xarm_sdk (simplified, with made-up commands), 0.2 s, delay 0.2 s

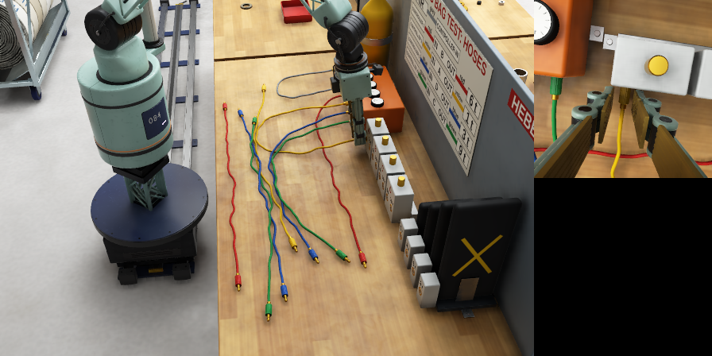R 893 61 858, 11 8 -99, 58 -81 0, 28. Base. Camera 1418 -1262 1895, -41 64 -65, 86 51 -4
arm.set_servo_cartesian([893.2, 61.4, 857.9, -179.9, -7.9, 35.5])
arm.set_gripper_position(137)
base.move(0.0, 0.0, 0.0)

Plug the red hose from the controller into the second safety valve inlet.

arm.set_servo_cartesian([888.3, 41.8, 889.4, -179.9, -7.9, 32.3])
